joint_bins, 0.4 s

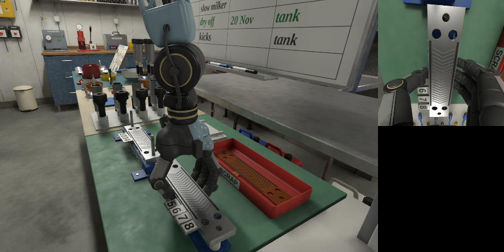R joints 25 67 -4 100 22 12 -39, 620 -296 50, 4 0 -100, 99 -14 4, 52, tips 0 -38 175, 30 37 178, 0 37 178, -30 37 178. Torso joints 749. Base. Camera 386 -614 380, 56 73 -40, 80 -60 1

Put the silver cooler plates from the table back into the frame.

128 124 127 131 128 129 128 62 128 129 128 128 126 128 128 126 128 128 127 128 128 128 128 128
